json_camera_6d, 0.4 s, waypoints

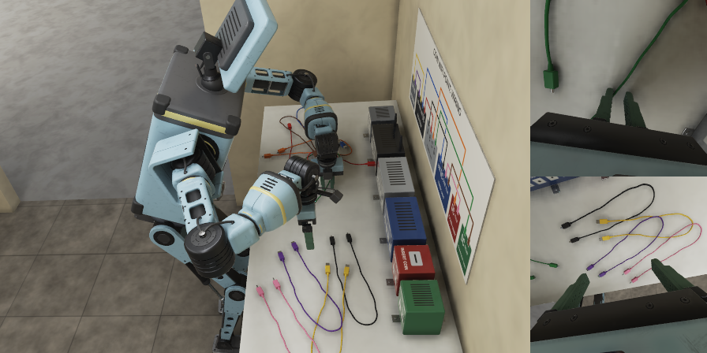R 124 146 1393, 15 76 63, -5 65 -76, 110. L 230 34 1844, 11 70 71, 99 -6 -9, 21. Base. Camera 2042, -9 -76 -65
{"right": {"position": [0.124, 0.146, 1.393], "rotation": [0.987, -0.087, -0.135, -0.047, 0.645, -0.763], "gripper": 0.110}, "left": {"position": [0.230, 0.034, 1.844], "rotation": [0.018, -0.713, 0.701, 0.994, -0.063, -0.089], "gripper": 0.021}, "base": [0.000, 0.000, 0.000]}

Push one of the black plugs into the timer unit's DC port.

{"right": {"position": [0.124, 0.146, 1.393], "rotation": [0.987, -0.087, -0.135, -0.047, 0.645, -0.762], "gripper": 0.110}, "left": {"position": [0.228, 0.018, 1.831], "rotation": [0.016, -0.727, 0.687, 0.994, -0.063, -0.090], "gripper": 0.047}, "base": [0.000, 0.000, 0.000]}
